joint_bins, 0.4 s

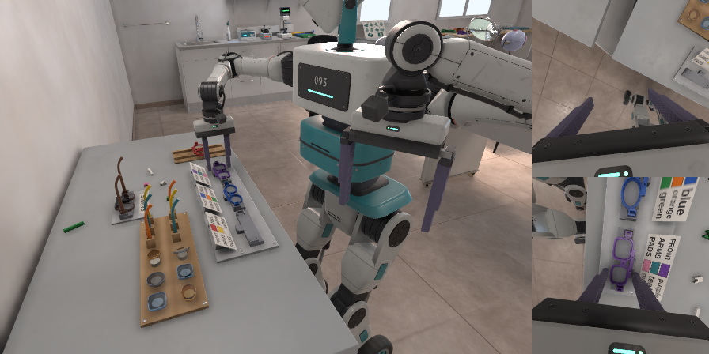R joints 83 76 -92 130 -96 85 -23, 336 -305 32, 0 0 -100, 97 -22 0, 58. L joints 138 82 -111 122 -70 109 -116, 320 370 219, 0 0 -100, 38 -93 0, 128. Torso joints 367. Base. Camera 719 649 534, -45 -75 -48, -85 53 -3

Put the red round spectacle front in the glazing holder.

136 139 137 127 141 139 116 116 128 128 128 128 128 128 128 255 128 128 128 128
